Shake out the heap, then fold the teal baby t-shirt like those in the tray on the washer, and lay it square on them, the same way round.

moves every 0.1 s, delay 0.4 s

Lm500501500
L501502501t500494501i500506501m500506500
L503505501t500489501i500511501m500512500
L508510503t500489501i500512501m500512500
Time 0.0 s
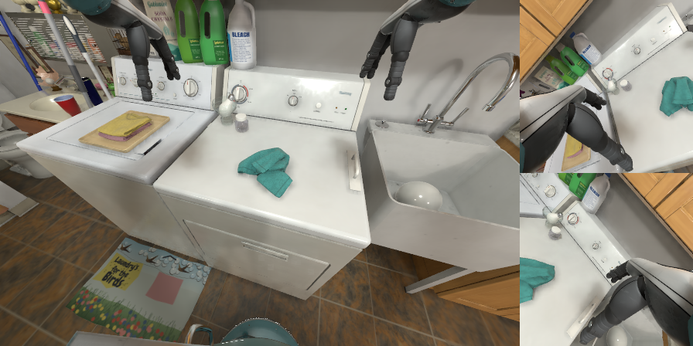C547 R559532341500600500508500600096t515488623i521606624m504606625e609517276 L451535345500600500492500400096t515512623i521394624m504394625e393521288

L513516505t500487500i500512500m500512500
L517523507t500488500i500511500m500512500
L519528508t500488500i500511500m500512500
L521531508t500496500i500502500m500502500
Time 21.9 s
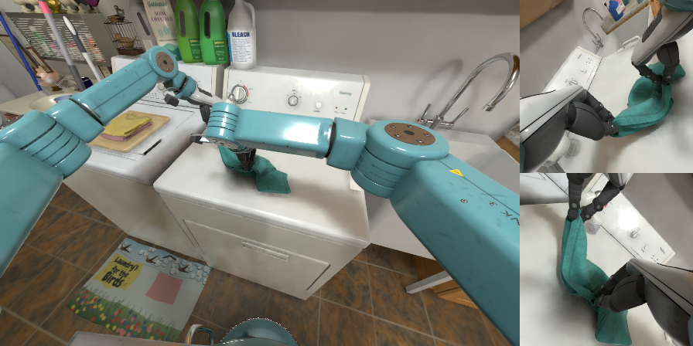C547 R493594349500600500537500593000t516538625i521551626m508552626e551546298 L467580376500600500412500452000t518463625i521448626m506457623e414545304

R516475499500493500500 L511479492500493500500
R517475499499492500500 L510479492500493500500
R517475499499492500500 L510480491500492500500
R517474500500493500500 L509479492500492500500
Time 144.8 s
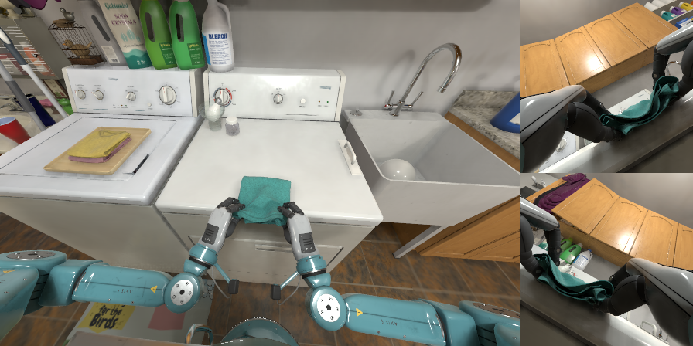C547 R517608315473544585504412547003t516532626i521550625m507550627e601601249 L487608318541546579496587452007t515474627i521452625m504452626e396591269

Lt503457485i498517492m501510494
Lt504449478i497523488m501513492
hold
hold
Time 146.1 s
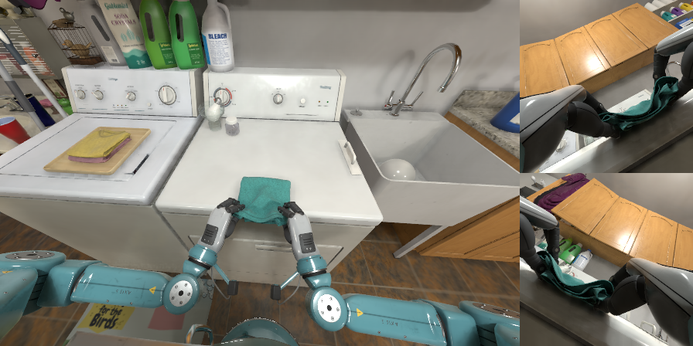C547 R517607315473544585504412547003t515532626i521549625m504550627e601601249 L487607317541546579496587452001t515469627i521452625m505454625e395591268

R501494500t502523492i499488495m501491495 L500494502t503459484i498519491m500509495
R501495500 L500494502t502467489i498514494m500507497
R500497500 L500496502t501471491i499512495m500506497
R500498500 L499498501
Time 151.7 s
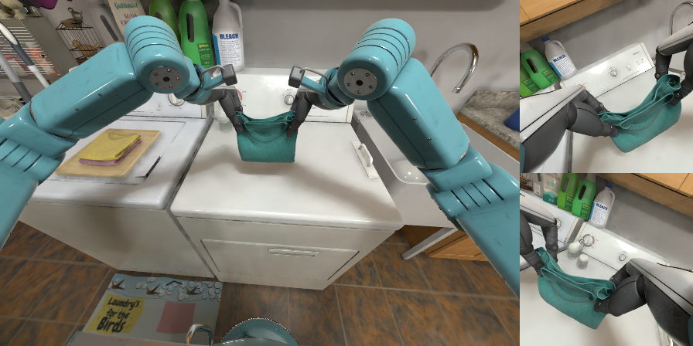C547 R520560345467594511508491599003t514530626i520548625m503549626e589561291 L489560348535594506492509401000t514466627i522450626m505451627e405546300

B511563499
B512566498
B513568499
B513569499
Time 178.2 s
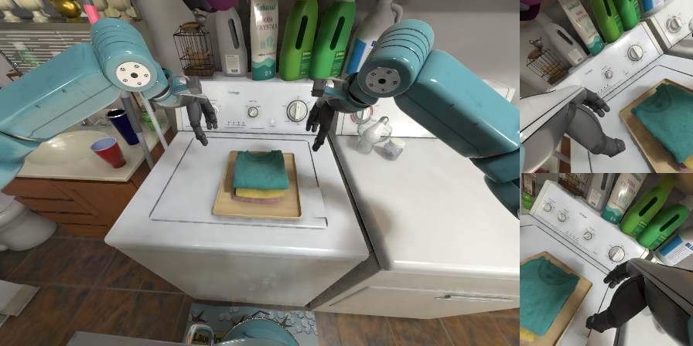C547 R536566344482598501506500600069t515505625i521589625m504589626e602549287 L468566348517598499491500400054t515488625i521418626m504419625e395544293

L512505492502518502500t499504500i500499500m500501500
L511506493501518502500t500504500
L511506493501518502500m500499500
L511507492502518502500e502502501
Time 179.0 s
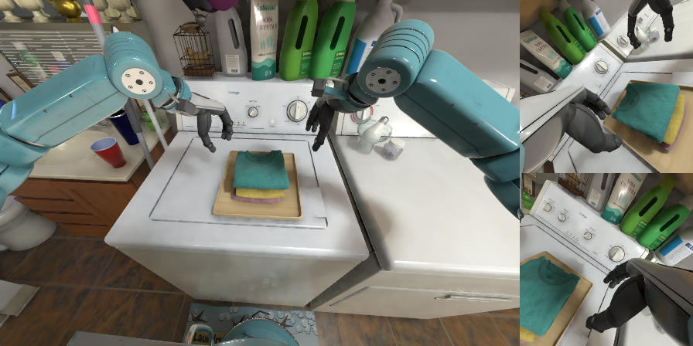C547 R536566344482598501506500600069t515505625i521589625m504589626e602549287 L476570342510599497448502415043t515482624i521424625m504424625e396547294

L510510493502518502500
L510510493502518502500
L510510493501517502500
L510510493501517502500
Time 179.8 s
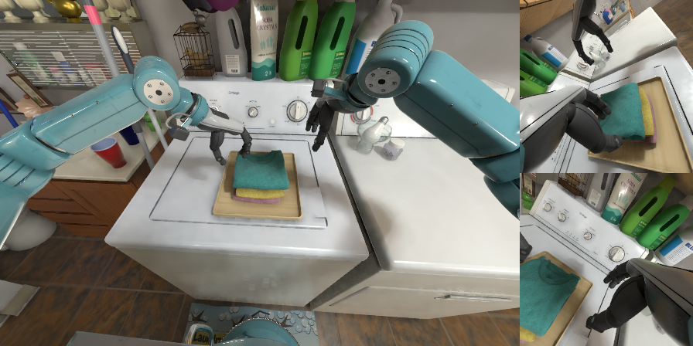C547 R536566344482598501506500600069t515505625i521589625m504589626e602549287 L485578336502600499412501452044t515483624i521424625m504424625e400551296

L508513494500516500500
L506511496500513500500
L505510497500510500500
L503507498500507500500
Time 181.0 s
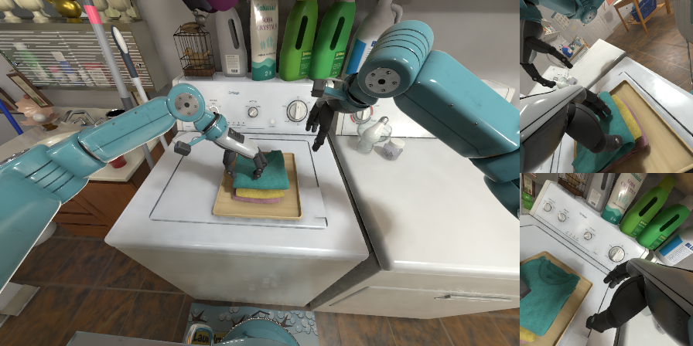C547 R536566344482598501506500600069t515505625i521589625m504589626e602549287 L491589332500600500400500498044t515483624i521424625m504424625e407558299

L500508501
L500509500
L500509500
L500508500
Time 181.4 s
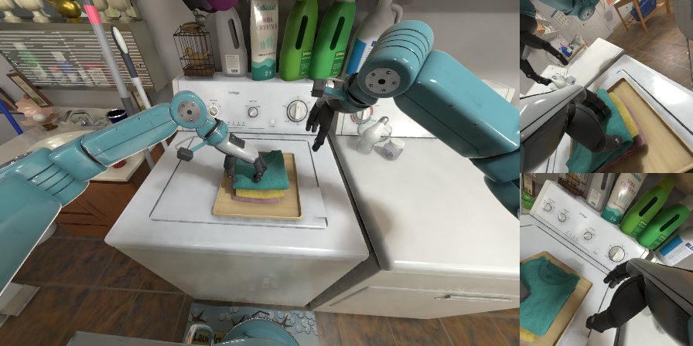C547 R536566344482598501506500600069t515505625i521589625m504589626e602549287 L491593331500600500400500498044t515483624i521424625m504424625e407559299

L499506500
L499504500m500499501
hold
Lt499500501
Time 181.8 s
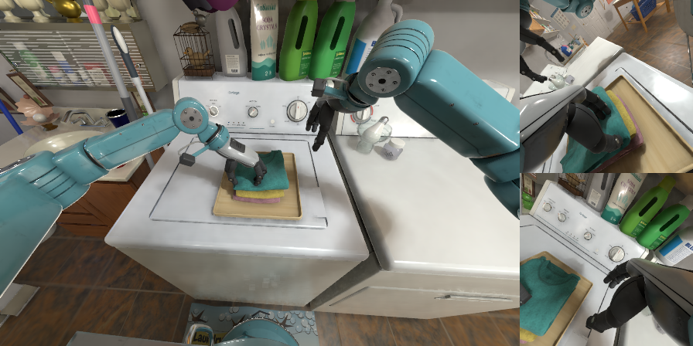C547 R536566344482598501506500600069t515505625i521589625m504589626e602549287 L491596332500600500400500498044t515483624i521424625m504424625e407560298

hold
R500500500
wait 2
L499501500
L499497500m500498501
L500490500
L500482500
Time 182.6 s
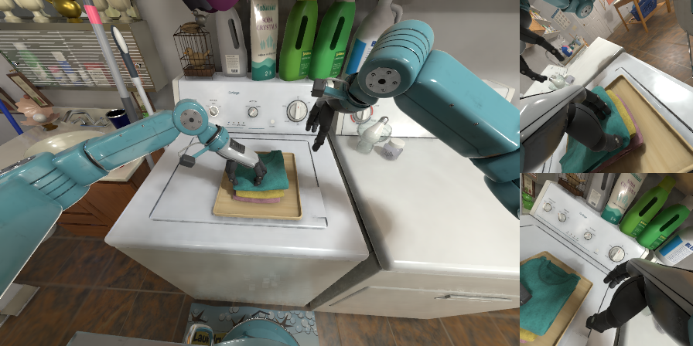C547 R536566344482598501506500600069t515505625i521589625m504589626e602549287 L491596332501600501400501498043t515483625i521424625m504424625e407561298

L500476500t500500499
L500474500500498500500m500501499
L497475500500495500500
L493478500500492500500
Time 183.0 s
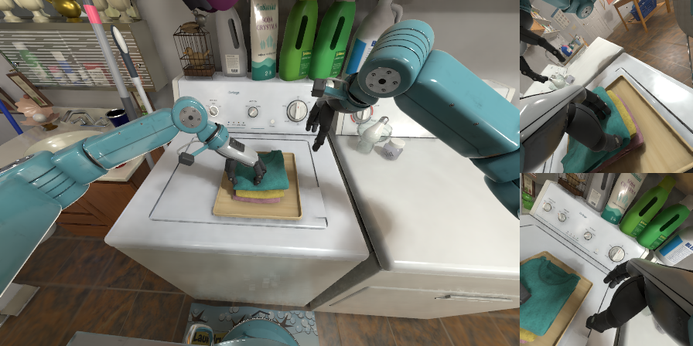C547 R536566344482598501506500600069t515505625i521589625m504589626e602549287 L491594331500600500400500498044t515483625i521424625m504423626e407560298

L488480500500490500500
L485482500500489500500
L483484499499489500500
L483485499499490500500e484489491
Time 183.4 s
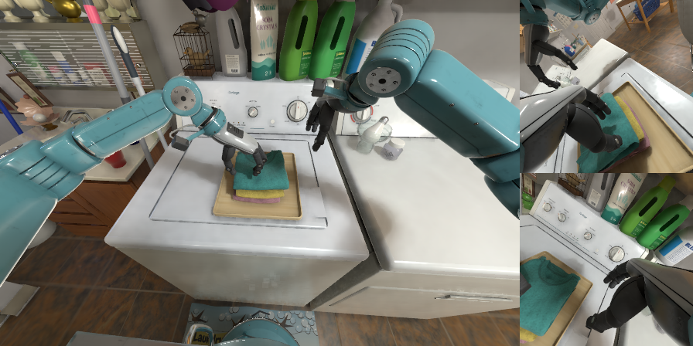C547 R536566344482598501506500600069t515505625i521589625m504589626e602549287 L491584331500600500400500494044t515482624i521424625m504423625e407555299

L483487500500490500500
L484489500500490500500
L484490500500490500500
L484490500500490500500
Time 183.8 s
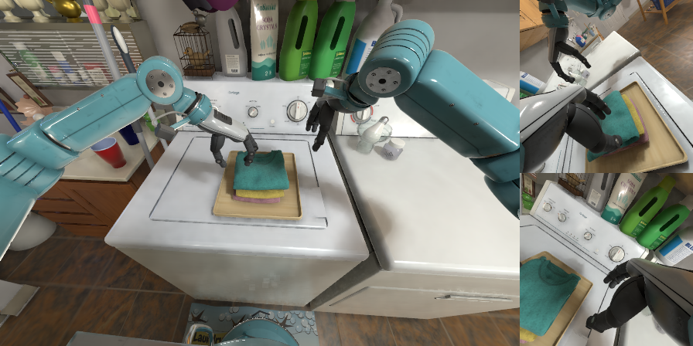C547 R536566344482598501506500600069t515505625i521589625m504589626e602549287 L485576331500600500402500479044t515483624i521424625m504424625e401551297

L484491500500489500500
L483491500500489500500
L483492500500490500500
L483494500500491500500
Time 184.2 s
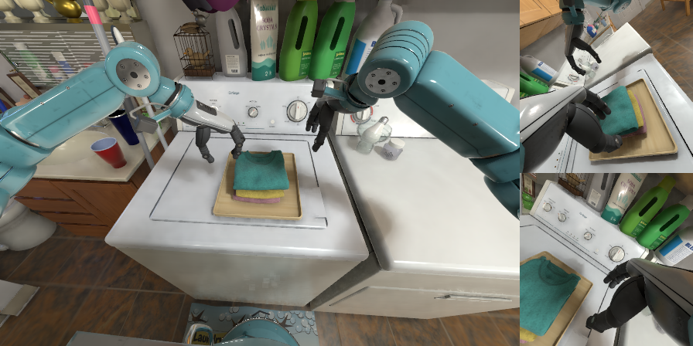C547 R536566344482598501506500600069t515505625i521589625m504589626e602549287 L478571331500600500406500465044t515483624i521424625m504424625e395548293

L485496500500492500500
L488497500500493500500
L492498500500495500500
L495499500500497500500
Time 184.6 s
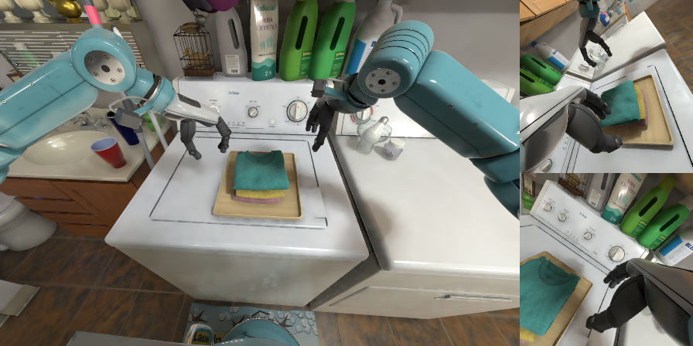C547 R536566344482598501506500600069t515505625i521589625m504589626e602549287 L471568331500600500413500450044t515483624i521424625m504424625e390546289

hold
hold
hold
hold
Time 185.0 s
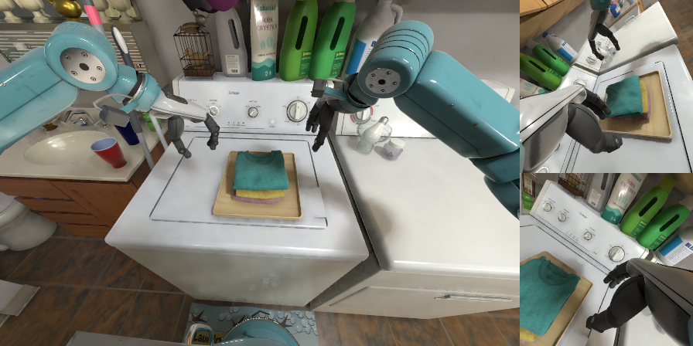C547 R536566344482598501506500600069t515505625i521589625m504589626e602549287 L465566331500600500419501442044t515483624i521424625m504424625e387545286

hold
hold
hold
hold
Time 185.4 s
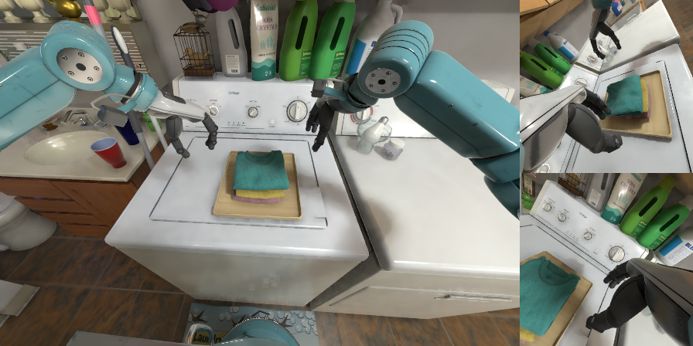C547 R536566344482598501506500600069t515505625i521589625m504589626e602549287 L465566331500600500419501441044t515483624i521424625m504424625e386545285

hold
hold
hold
hold
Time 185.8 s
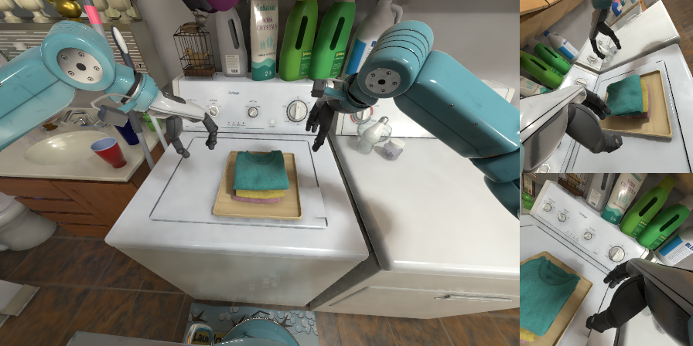C547 R536566344482598501506500600069t515505625i521589625m504589626e602549287 L465566331500600500419501441044t515483624i521424625m504424625e386545285

done
